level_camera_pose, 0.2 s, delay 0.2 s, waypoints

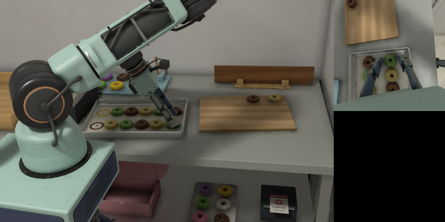R -32 623 1089, 46 89 2, 4 0 -100, 52. Camera 664, -4 49 87, 100 8 0
R492656522546589502504500400052

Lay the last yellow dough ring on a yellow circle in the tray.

R506646527546588508516501401052
